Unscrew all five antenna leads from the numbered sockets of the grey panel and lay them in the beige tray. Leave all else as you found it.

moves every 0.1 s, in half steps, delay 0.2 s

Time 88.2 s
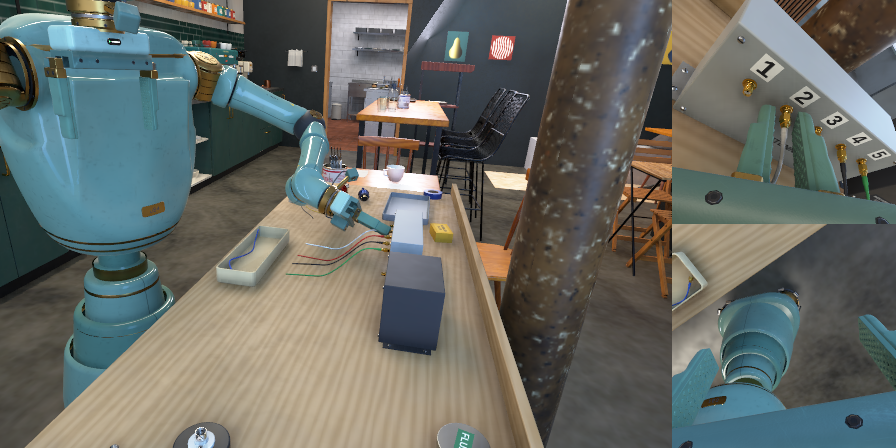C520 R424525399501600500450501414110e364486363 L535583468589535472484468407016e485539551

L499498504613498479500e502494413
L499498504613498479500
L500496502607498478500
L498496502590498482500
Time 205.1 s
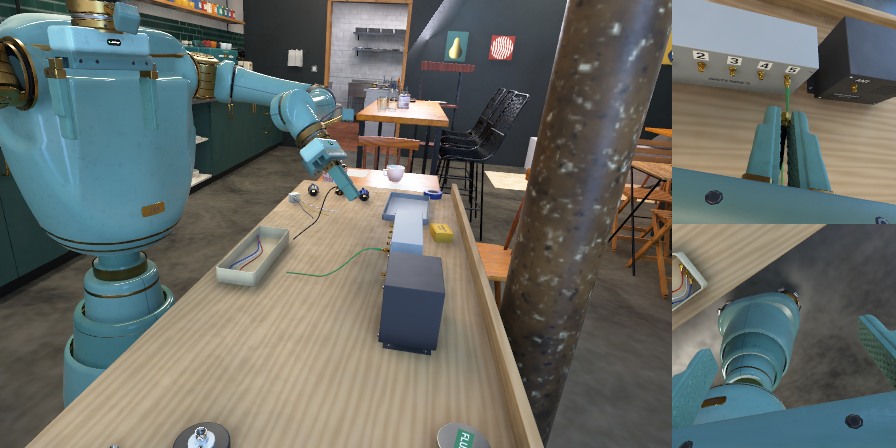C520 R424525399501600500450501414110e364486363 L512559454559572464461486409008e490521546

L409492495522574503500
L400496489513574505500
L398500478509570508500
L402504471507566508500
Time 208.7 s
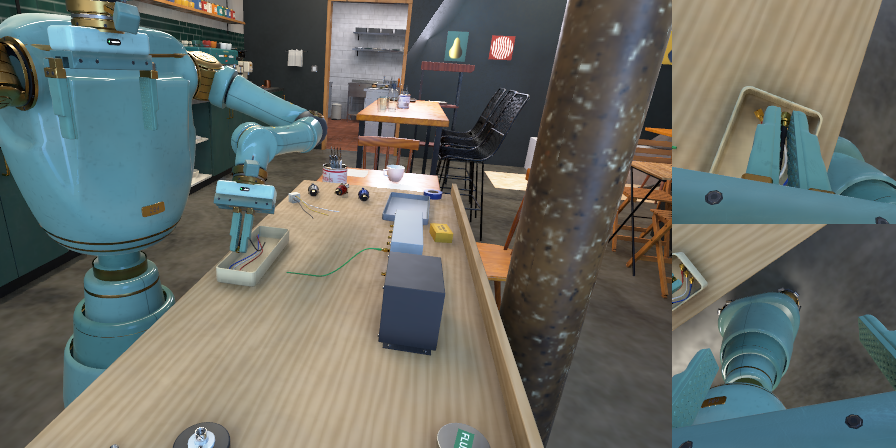C520 R424525399501600500450501414110e364486363 L459586436496584446400495500008e485539533

L496526499493482494500
L498512502497490497508
L500504502498494498500
hold
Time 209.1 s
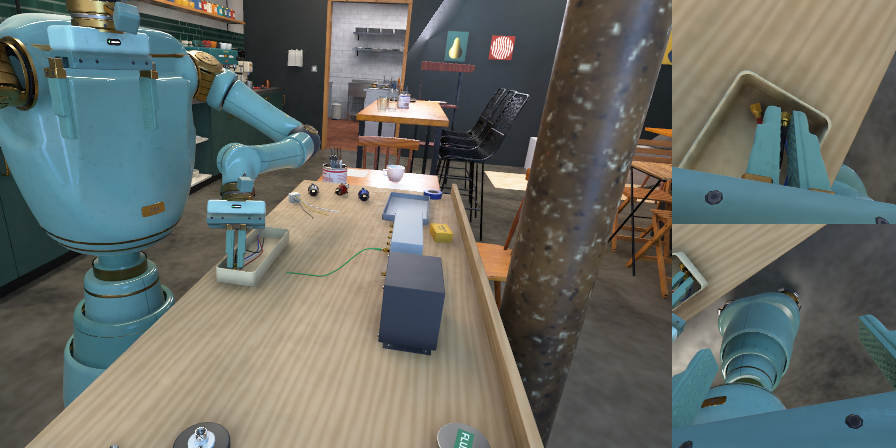C520 R424525399501600500450501414110e364486363 L458593436508581442401499484010e481548534

hold
L500500500
L500496500
L500486502
L503468507500498500500
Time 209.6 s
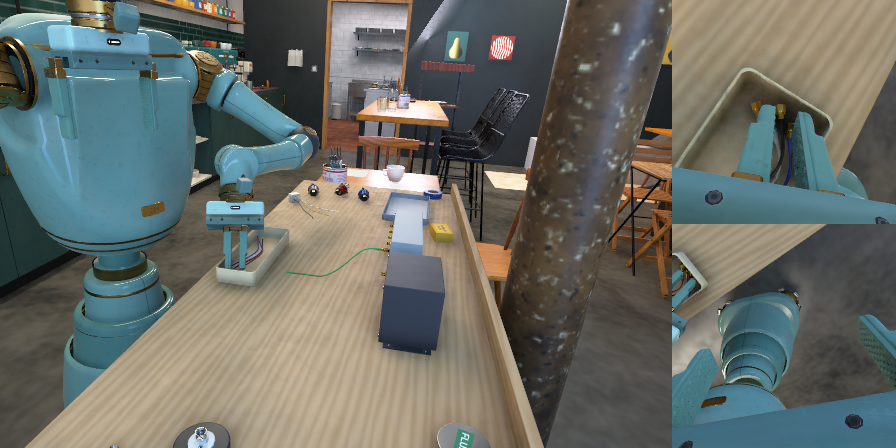C520 R424525399501600500450501414110e364486363 L458594436510581442402500482016e480549534

L505446513500494500500
L518430522500486500500
L538428533498472500500e517468518
L564438534498460500500
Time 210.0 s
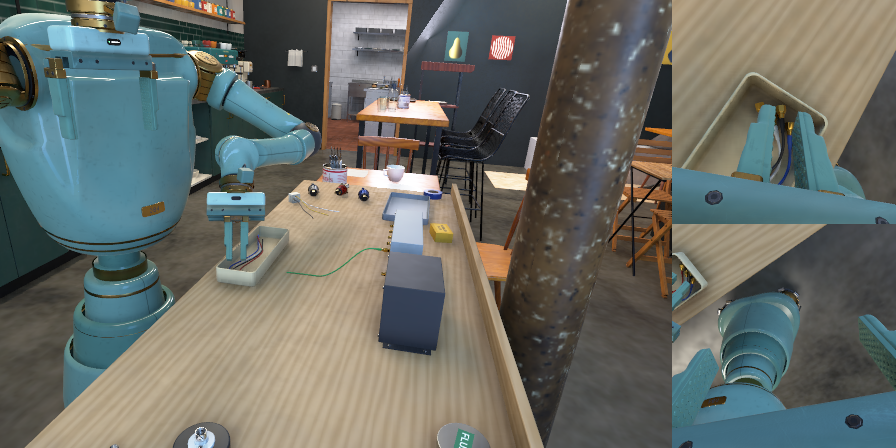C520 R424525399501600500450501414110e364486363 L458587437511581442402500480016e482546535

L590454528497450497500
L610468520495446497500
L622476514493442494500
L627482509490440488500
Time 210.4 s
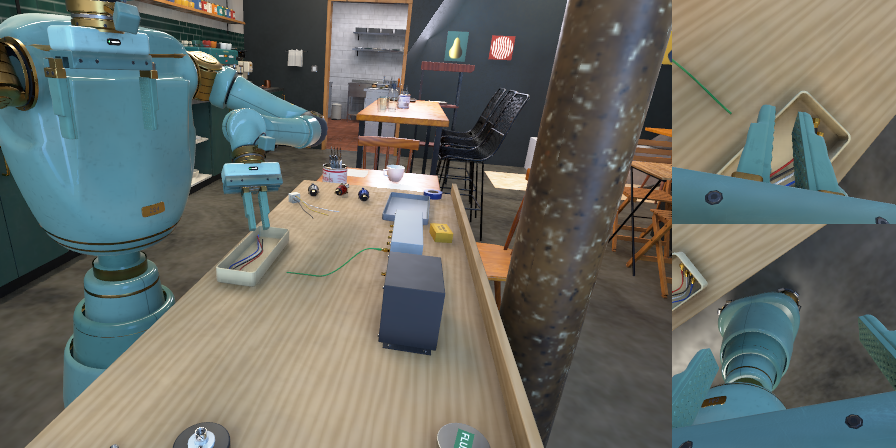C520 R424525399501600500450501414110e364486363 L471574444527579445411499455016e486539539

L624494502490440479500
L622506495490440469500
L617518490493444456500
L603524489505454446500
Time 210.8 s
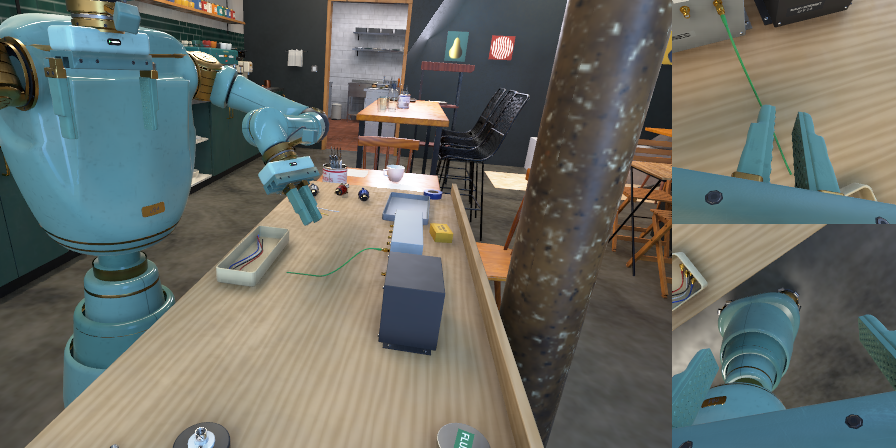C520 R424525399501600500450501414110e364486363 L498571446554573458438501422016e486538538

L588528490518464445500
L570530490537474451500
L546534494560486460500
L529530496576496469500
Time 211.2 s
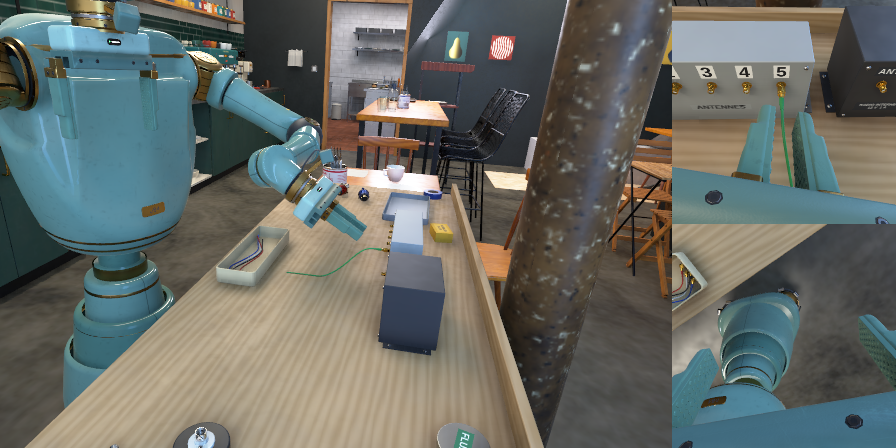C520 R424525399501600500450501414110e364486363 L521576445586549485472520406016e482543524

L525518497585498477500
L519506496577500484500
L511500496555500489500
L504500499532500495500
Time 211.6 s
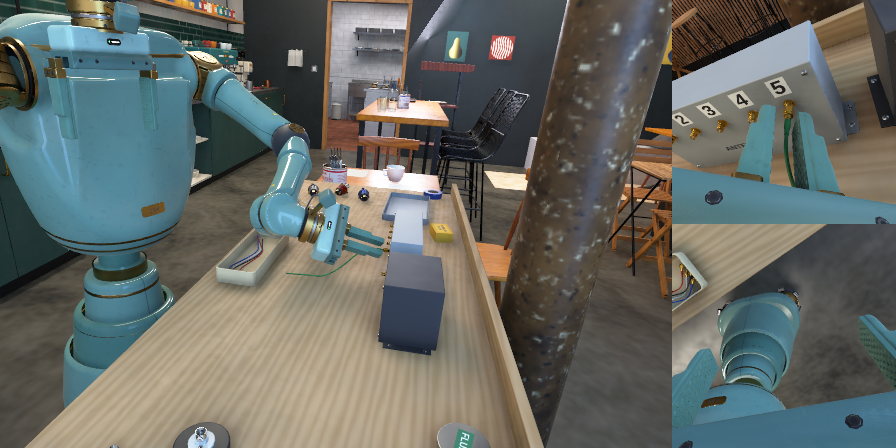C520 R424525399501600500450501414110e364486363 L529582444595528511488569429016e474544506

L500500500513500497500
hold
hold
hold
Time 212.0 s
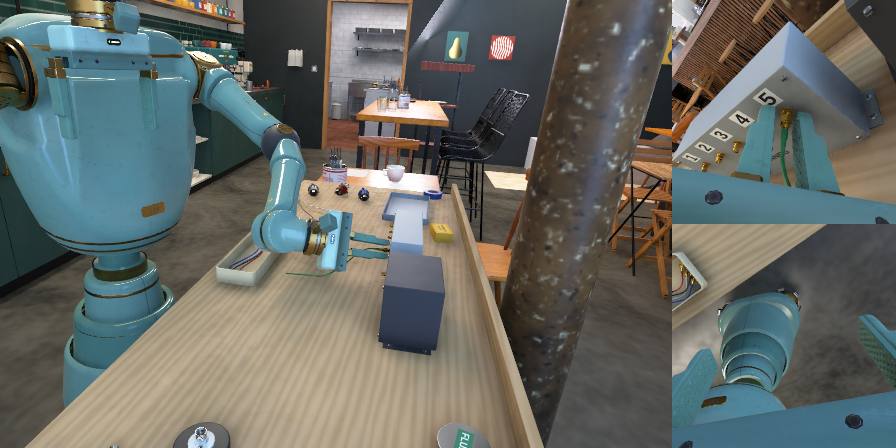C520 R424525399501600500450501414110e364486363 L531583443597519518492587451016e470544500

L500498502500502500495
hold
L500500500500500500497
L500500500
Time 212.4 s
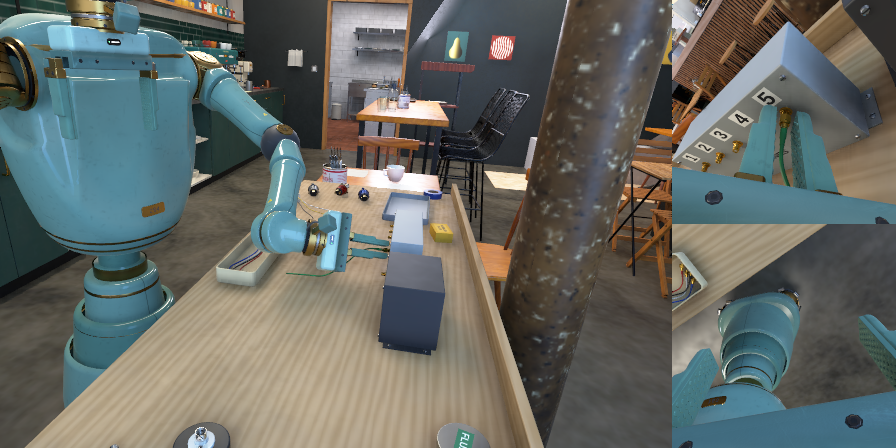C520 R424525399501600500450501414110e364486363 L531583443597519517492587451011e470544500

L500498500500500500497
hold
L500498500489500502500
L500500500468500507500
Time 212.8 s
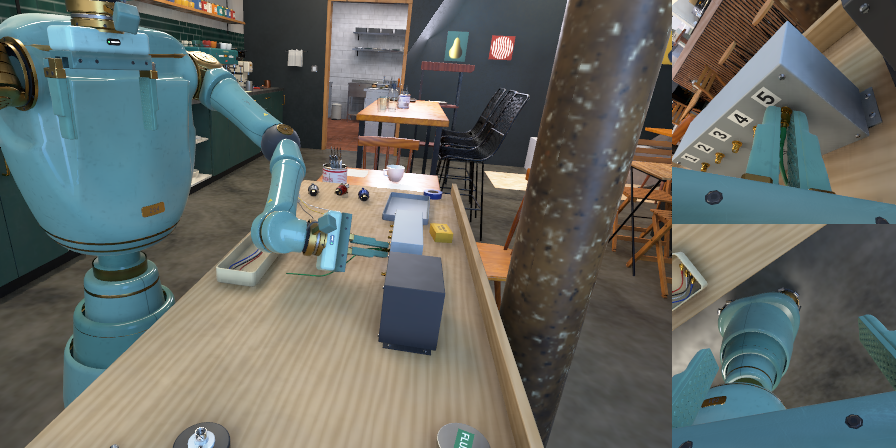C520 R424525399501600500450501414110e364486363 L531583443597519517492587451008e470544500

L500502500440500512500
L500502500410500518500e538496561
L500502500393500520500
L500504500387500521500
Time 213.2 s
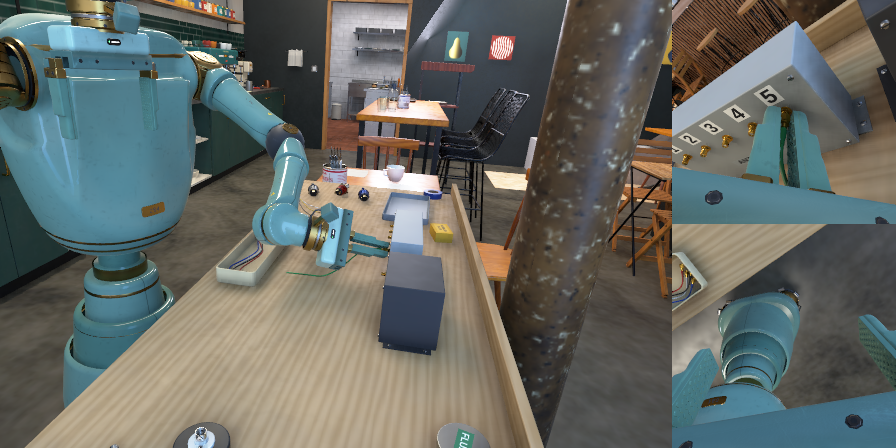C520 R424525399501600500450501414110e364486363 L531583443596527512488572432008e473544505

L500502498387500523500
L500502498387498523500
L500502498387498523500e502524574
L500500498389498523500
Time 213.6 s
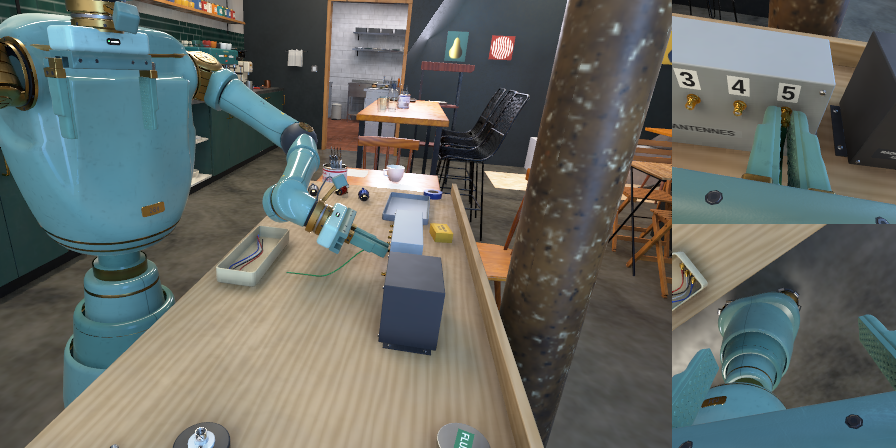C520 R423525400501600500450501414110e364486363 L531583443591538483482499402008e480546522

L500500498399500521500
L500498498421500518500
L500498498448498513508
L500500498476498507500
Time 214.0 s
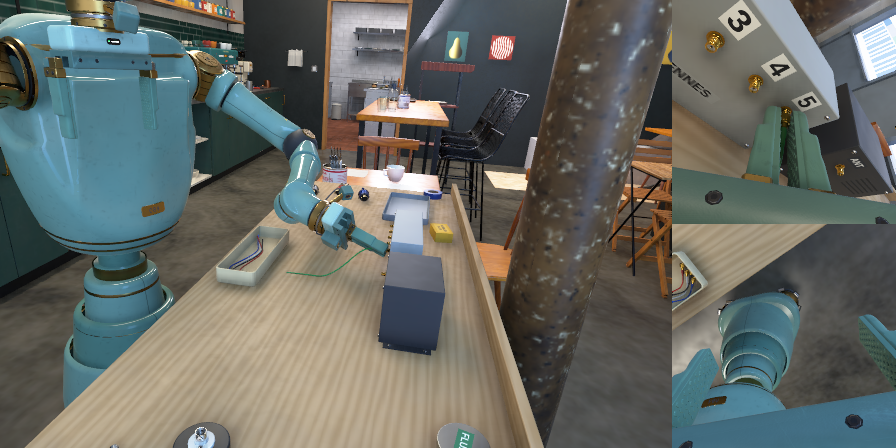C520 R423525400501600500450501414110e364486363 L531583442586525455487426434008e479552536

hold
hold
L500498502513500499500
L500500502534500493500e513480488
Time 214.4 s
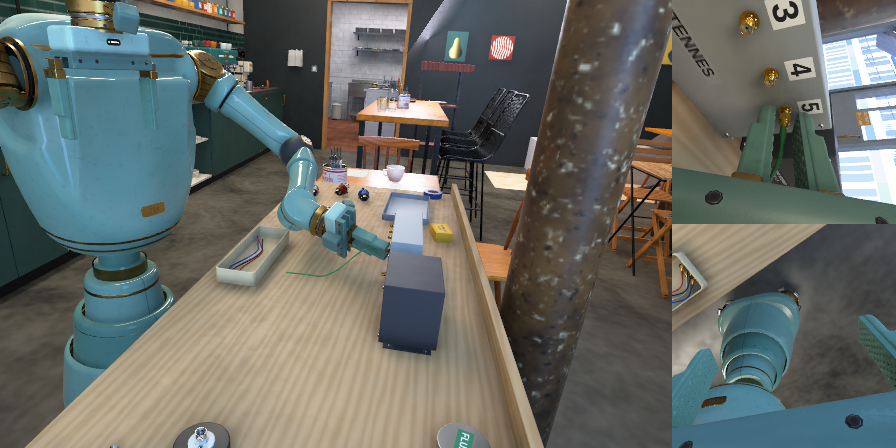C520 R424525399501600500450501414110e364486363 L531583442585518451492411454016e477556538

L500500502560500488500
L500500502585500484500
L500502502605498480500
L499502504611498479500e506466426
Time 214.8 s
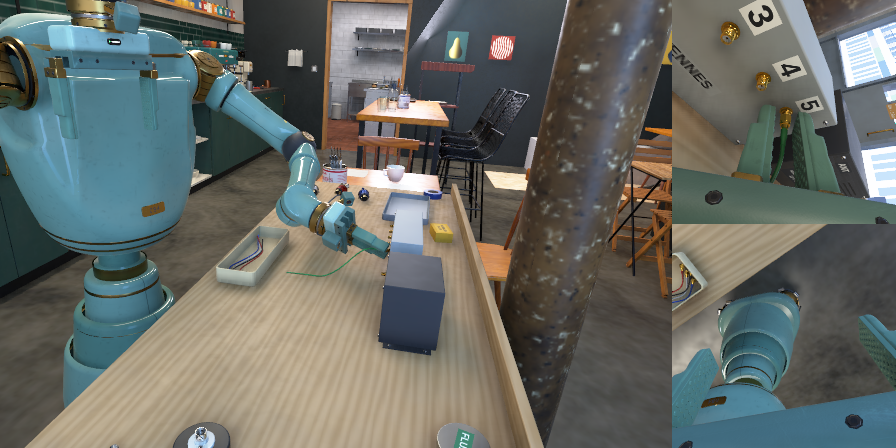C520 R424525399501600500450501414110e364485363 L531583442586528458487431428016e480550534

L499500504615500480500
L501498504613500479500
L499498504613498477500
L498496502611498477500
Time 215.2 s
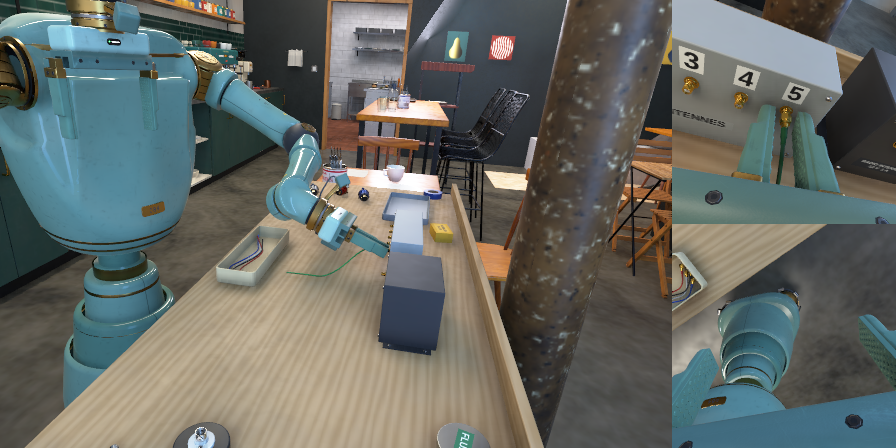C520 R424525399501600500450501414110e364485363 L531583443591538483482498402016e480545522

L498494502598498480500
L498494502577498486500
L498498502551500491495
L500498502526500495500
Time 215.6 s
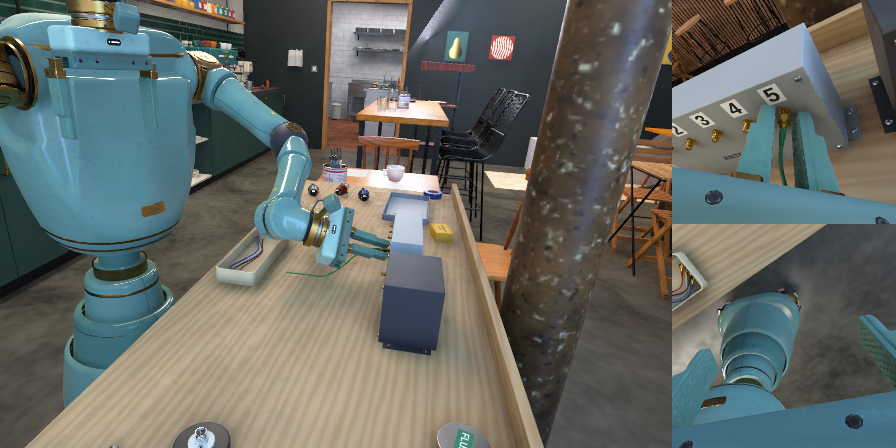C520 R424525399501600500450501414110e364485363 L531583443596526511488572432016e473544505

L500500502507500497497
hold
hold
hold
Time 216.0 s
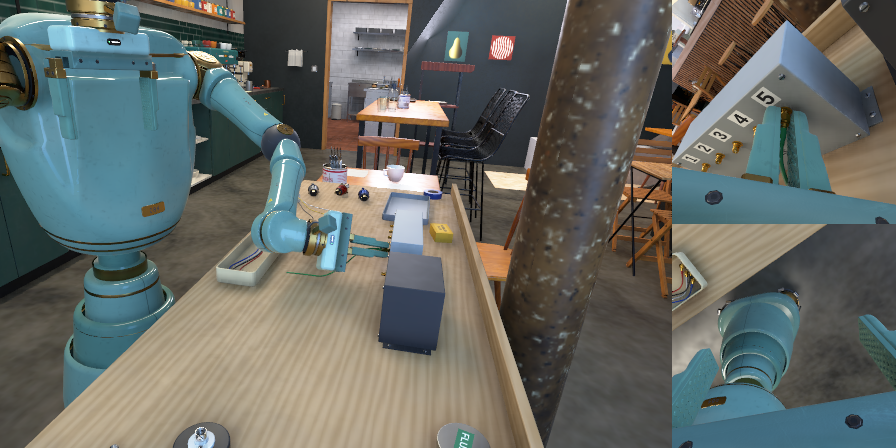C520 R424525399501600500450501414110e364485363 L531583443597519517491587451008e470544500

L500498500489500504497
L500500500466500507505e519492518
L500500500438500511500
L500502500413500516500
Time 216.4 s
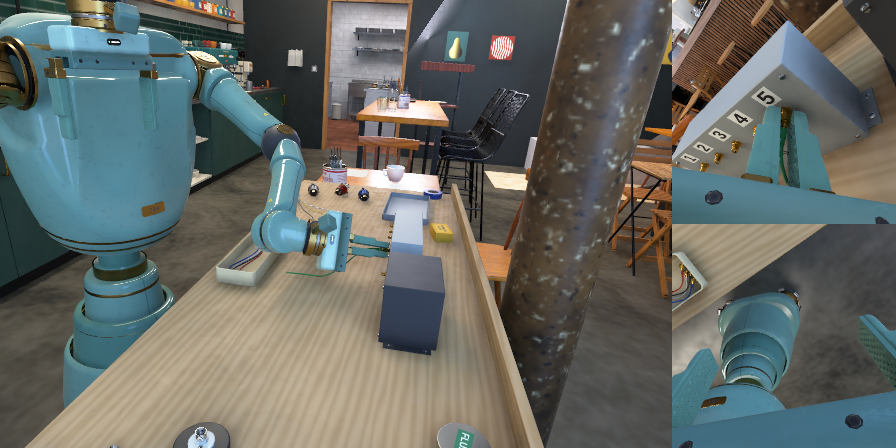C520 R424525399501600500450501414110e364485363 L531583443597520516491585449008e470544501

L500502500395500520500
L500502498389498521500
L498502498387498523500e522512580
L498500498389498523500
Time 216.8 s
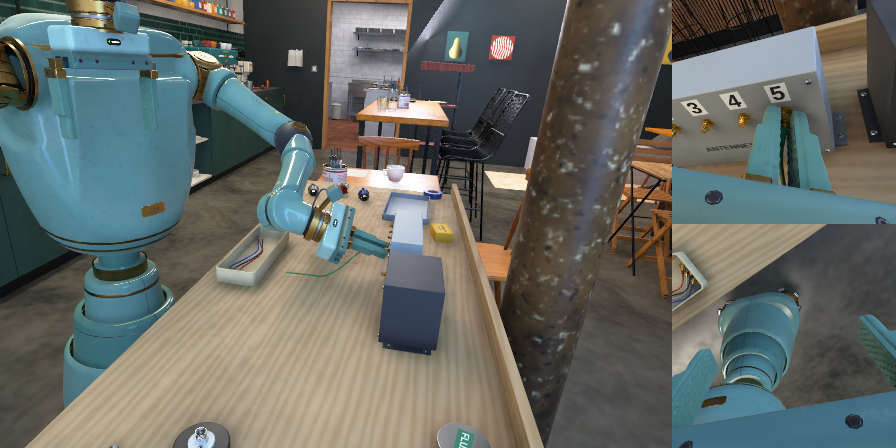C520 R424525399501600500450501414110e364486363 L531583443594535498483540410008e478544513

L498500498389498523500
L498498498389498523500
L498498498399498521500
L500498500423500516500e485530532
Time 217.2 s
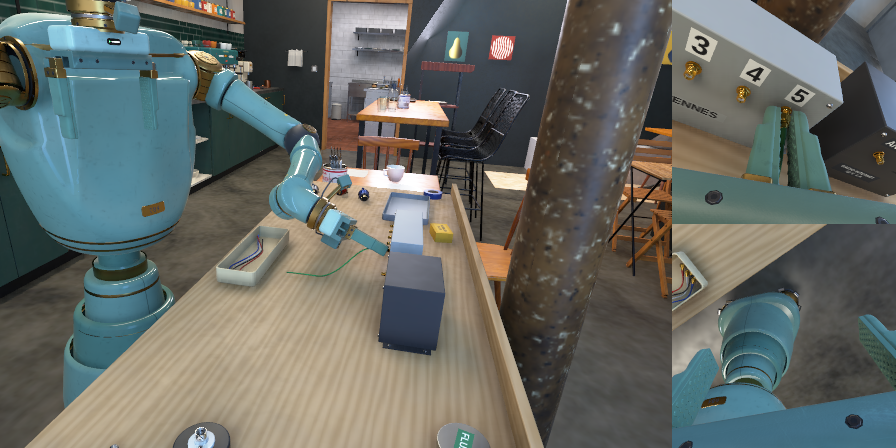C520 R424525400501600500450501414110e364486363 L531583442588534467484457411008e480548530

L500498500450500512510
L500498500476500507508
L500500500493498503500
hold
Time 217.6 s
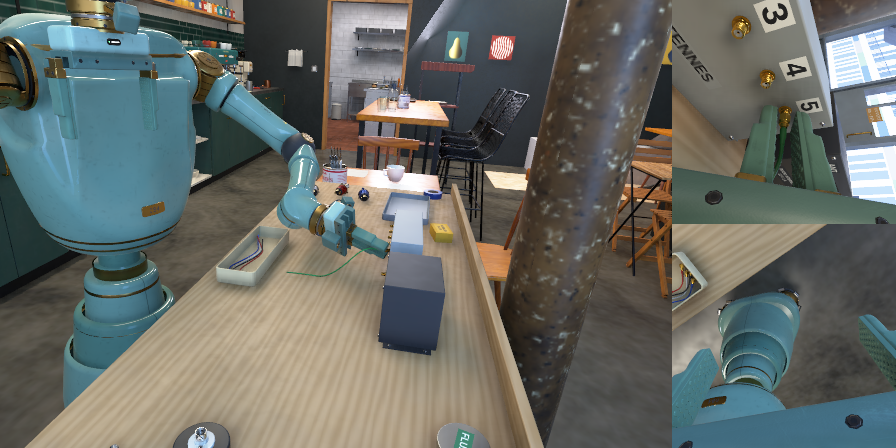C520 R424525399501600500450501414110e364486363 L531582442585519451491413451018e477554538

L498500502511500498500
L498502502532500493500
L500500502560500488500
L500500502590500482500e519462457
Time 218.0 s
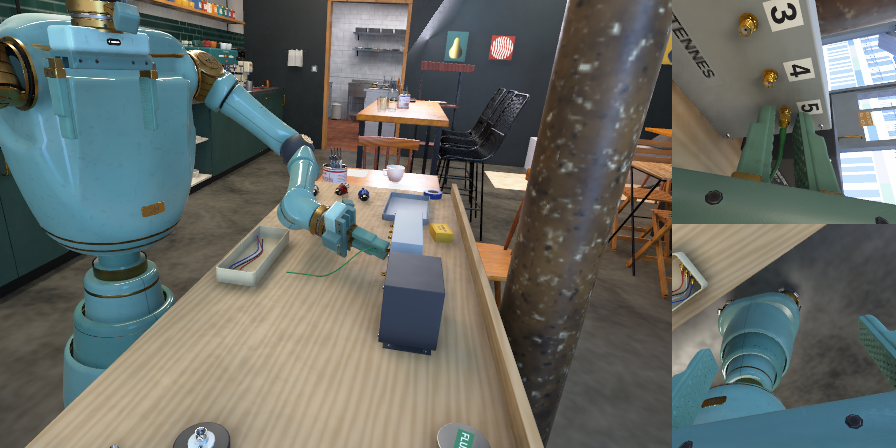C520 R424525399501600500450501414110e364486363 L531582442585519451492413452016e477555538

L500502502607500480500
L502500502611498479500
L500500502613498479500
L499498504613498479500e486478413
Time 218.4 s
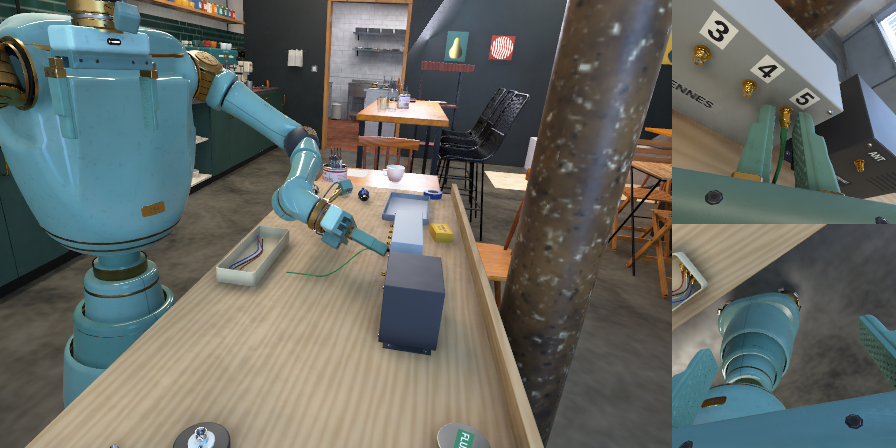C520 R424525399501600500450501414110e364485363 L531583443588534467484456411016e480548530

L499498504613498479500
L499496504613500477500
L498496502603500479500
L498496502579498484500
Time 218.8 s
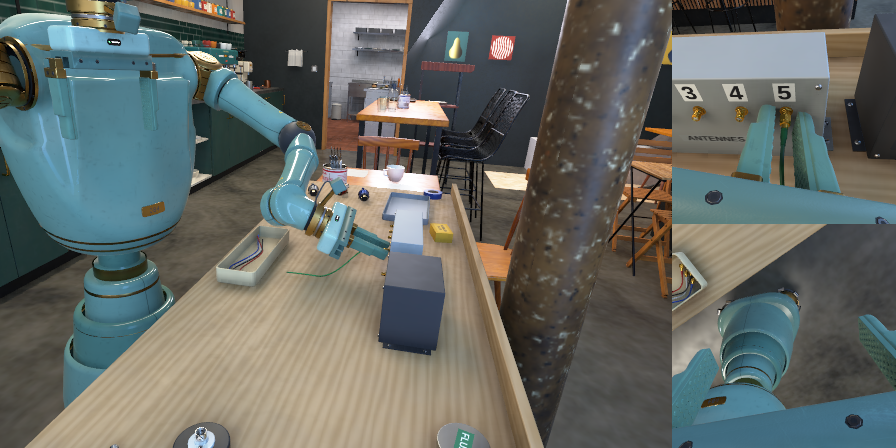C520 R424525399501600500450501414110e364485363 L531583443594535499484539409016e478544513

L498496502551498491495
L498498502523500497500
L500498502506500499497
hold
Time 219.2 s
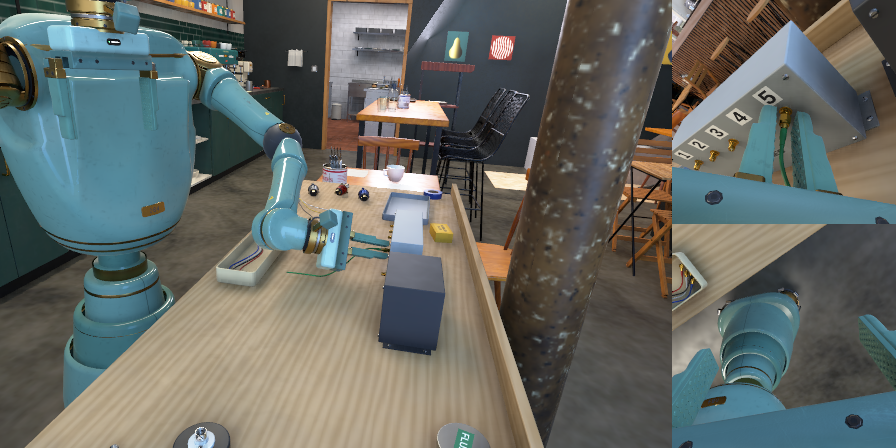C520 R424525399501600500450501414110e364485363 L531583443597520516491585448011e471544500

L500498500498500500497
hold
L500498500489500502500
L500498500468500505500
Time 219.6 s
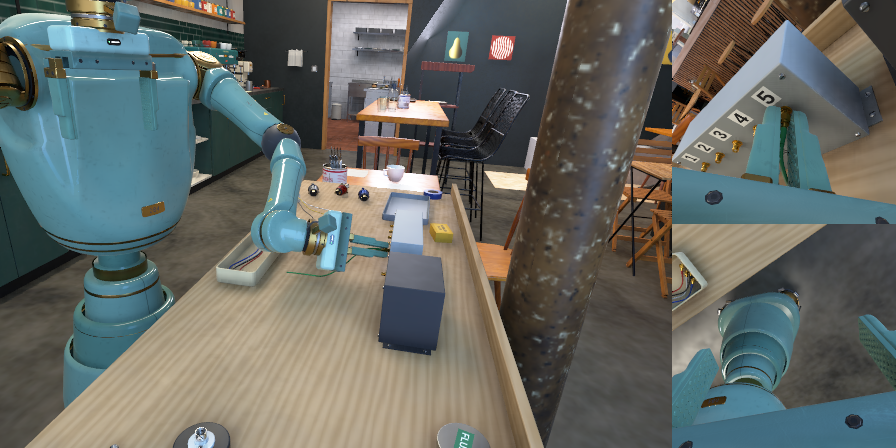C520 R424525399501600500450501414110e364486363 L531583443597520517491587451008e470544500

L500500500439500509500e528494539
L500502500413500516500
L500502500395500520500
L500502498387500523500
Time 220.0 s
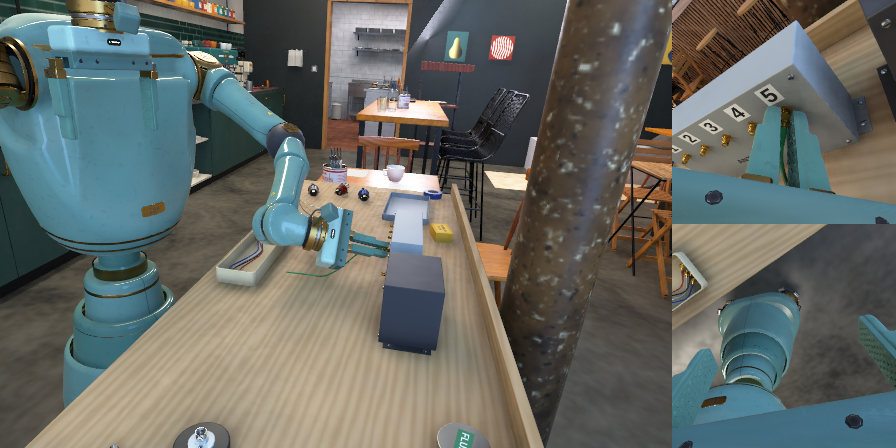C520 R424525399501600500450501414110e364486363 L531583443596527511488572431008e474543505

L500500498387498523500
L500500498387498523500e513518581
L500498498387498523500
L500498498387498523500
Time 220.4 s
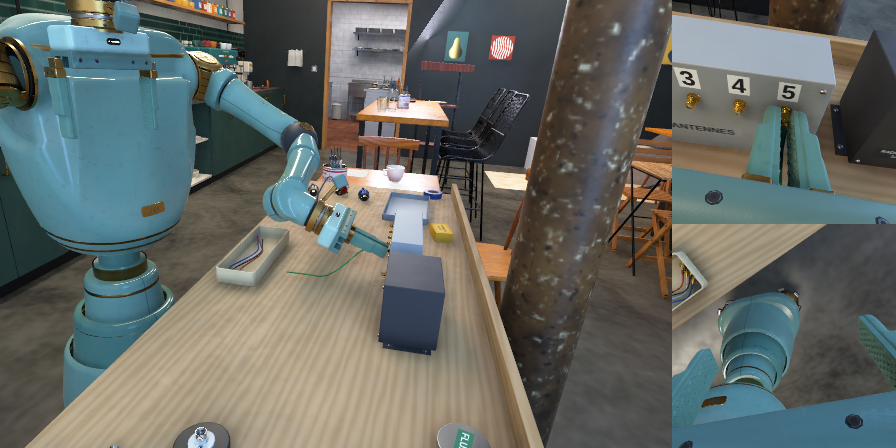C520 R423525400501600500450501414110e364486363 L531583443591539483482499402008e480545522

L500498498397498521500
L500498498421498516500e483530533
L500498500448498511508
L500498500
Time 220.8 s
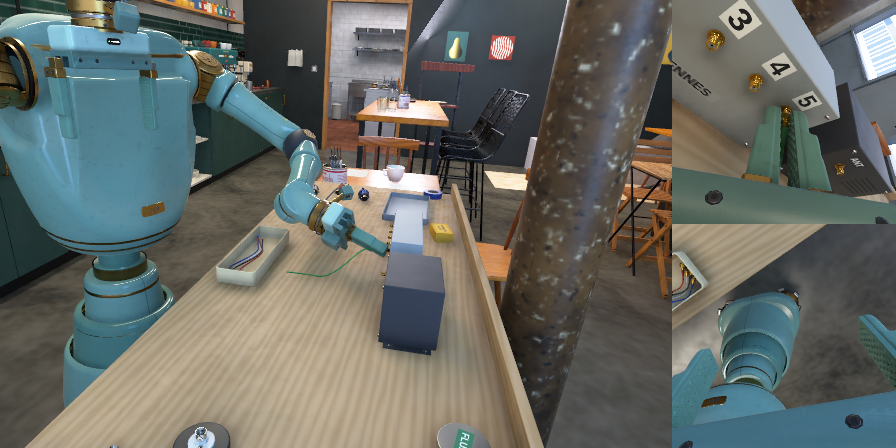C520 R423525400501600500450501414110e364486363 L531583442586525455488425435008e479552536

L500500502495500503500
hold
hold
hold
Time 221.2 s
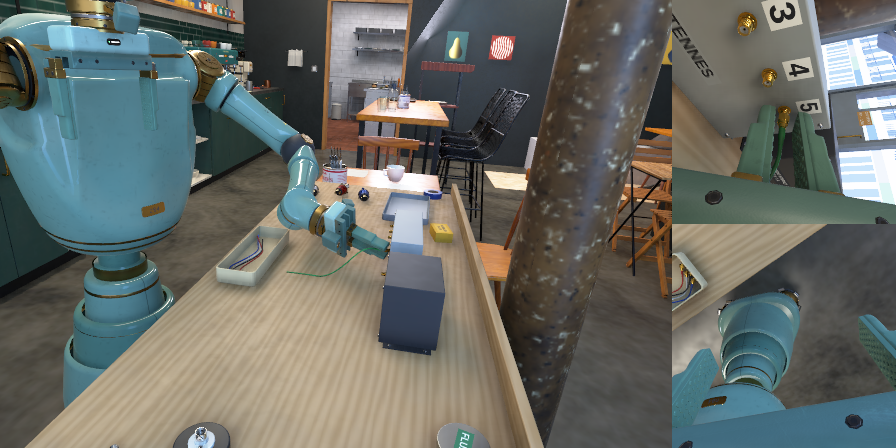C520 R424525399501600500450501414110e364486363 L531582442585518451492412454016e477555539

hold
L498500500524498495500
L500502500549498490500
L500502500577500484500
L500502502600500481500e518460447
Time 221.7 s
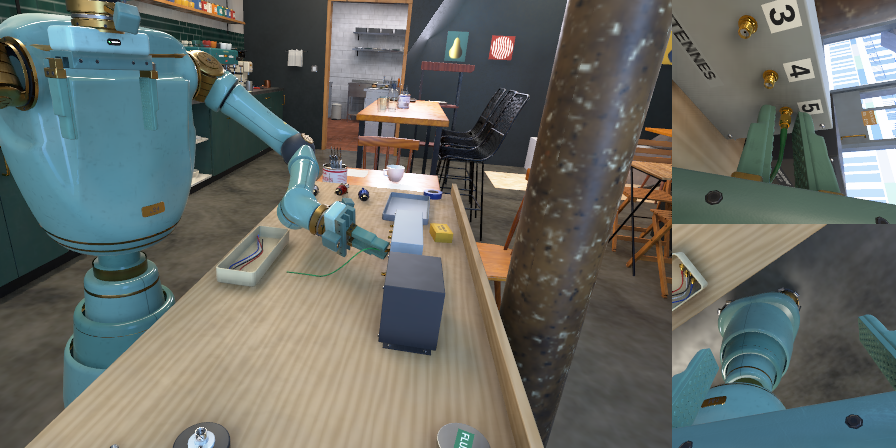C520 R424525399501600500450501414110e364486363 L531583442586520452491415448016e478554538

L499500504611498479500
L500498502613498479500
L500500502613498479500
L499498504613498479500
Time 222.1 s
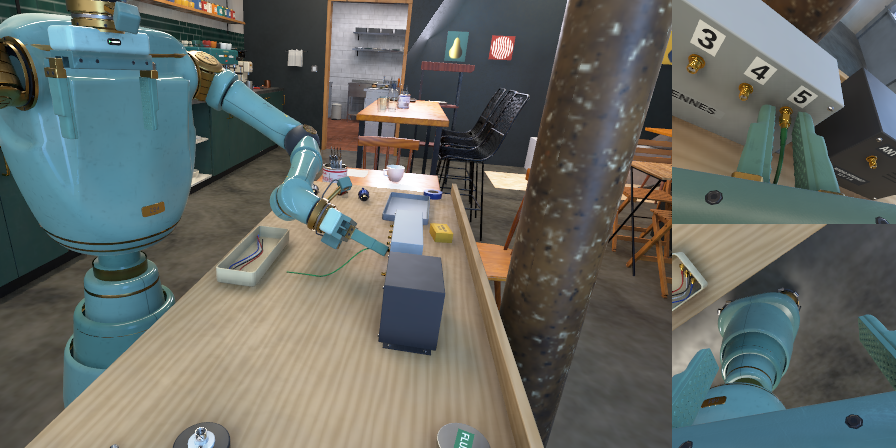C520 R424525399501600500450501414110e364485363 L531583443589536472484469407016e481547528

L497496503613498479500e469486414
L498496502609498480500
L498494502588500482500
L498496502564500487495
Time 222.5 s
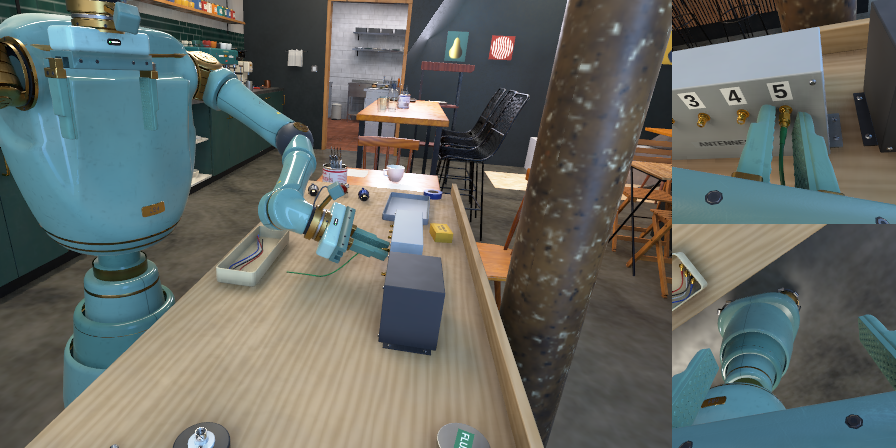C520 R424525399501600500450501414110e364485363 L531583443595531507486560421016e474543505

L500498502534500493500
hold
L498500502500500500497
hold
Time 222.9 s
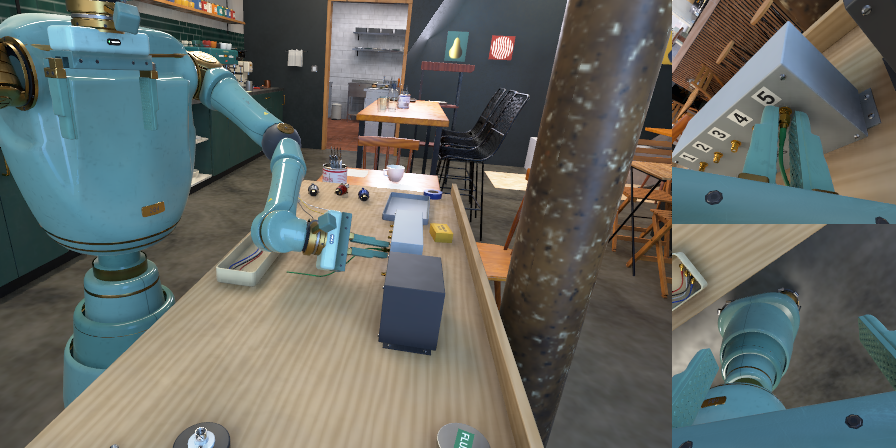C520 R424525399501600500450501414110e364486363 L531583443597519517492586450011e470544500

L498498502500500500497
hold
hold
L498498500496498501500
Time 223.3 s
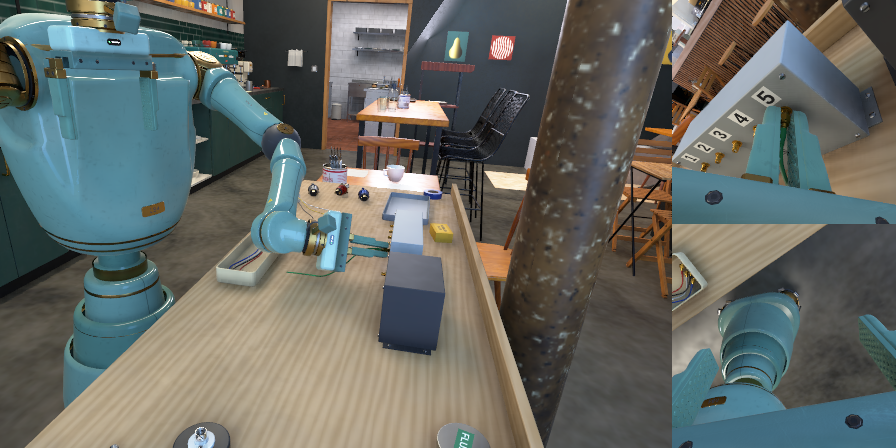C520 R424525399501600500450501414110e364486363 L531583443597519517491587451008e470544500

L498500500476500505500
L498500500451500510500
L498502500423500514500e534496552
L498502500400500519500
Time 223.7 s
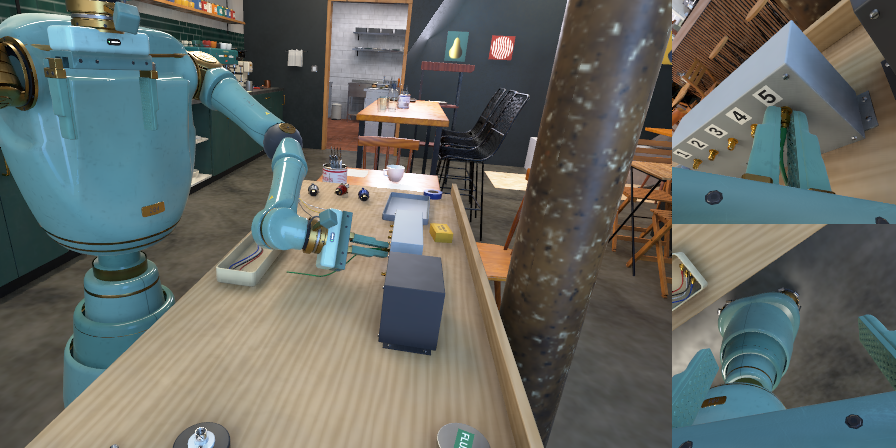C520 R424525399501600500450501414110e364486363 L531583443596523514489580441008e471544501

L498502500389500521500
L498502498389498521500
L498502498389498521500
L498500498387500523500e508520577
